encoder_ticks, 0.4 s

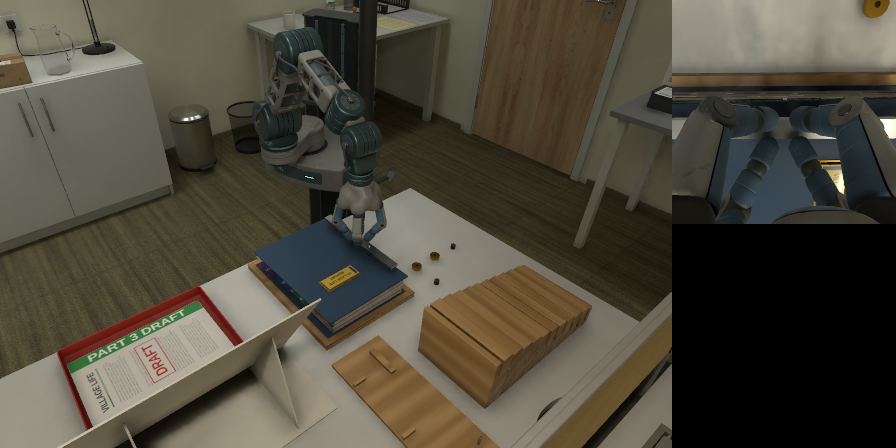R joints -9 -55 25 99 0 56 42, 399 388 853, 0 0 -100, 92 39 0, 22, tips 0 -20 156, 21 0 157, 0 21 157, -21 0 157. Torso joints 509. Base. Camera 1258 832 1597, -69 -41 -59, -51 86 -1
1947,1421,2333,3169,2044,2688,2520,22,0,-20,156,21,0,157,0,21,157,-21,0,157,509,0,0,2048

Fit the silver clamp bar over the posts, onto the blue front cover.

1971,1391,2356,3157,2044,2676,2526,7,0,11,135,-24,0,120,0,-25,120,24,0,120,509,0,0,2048
